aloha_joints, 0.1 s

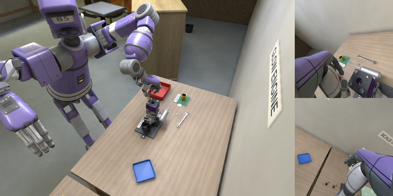R joints 29 113 20 105 105 -71 23, 447 -382 384, 0 0 -100, 100 0 0, 96, tips 15 -12 123, 21 106 124, 4 106 125, -13 107 122. L joints 148 21 -125 112 93 -92 147, 468 132 184, 0 0 -100, -38 -92 0, 6, tips 18 -31 106, 18 -63 108, 6 -43 74, -10 -41 66. Torso joints 441. Base. Camera 876 -425 796, -46 58 -68, 79 61 -1
[2.592, 0.369, -2.180, 1.950, 1.623, -1.602, 2.569, 0.07, 0.018, -0.031, 0.106, 0.018, -0.063, 0.108, 0.006, -0.043, 0.074, -0.010, -0.041, 0.066, 0.502, 1.967, 0.356, 1.829, 1.838, -1.247, 0.396, 1.00, 0.015, -0.012, 0.123, 0.021, 0.106, 0.124, 0.004, 0.106, 0.125, -0.013, 0.107, 0.122, 0.441, 0.000, 0.000, 0.000]

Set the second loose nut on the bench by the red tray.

[2.563, 0.534, -2.115, 2.130, 1.348, -1.528, 2.259, 0.07, 0.018, -0.031, 0.106, 0.017, -0.063, 0.108, 0.006, -0.043, 0.074, -0.010, -0.041, 0.066, 0.501, 1.966, 0.354, 1.830, 1.836, -1.246, 0.397, 1.00, 0.015, -0.012, 0.123, 0.021, 0.106, 0.124, 0.004, 0.106, 0.125, -0.013, 0.107, 0.122, 0.442, 0.000, 0.000, 0.000]
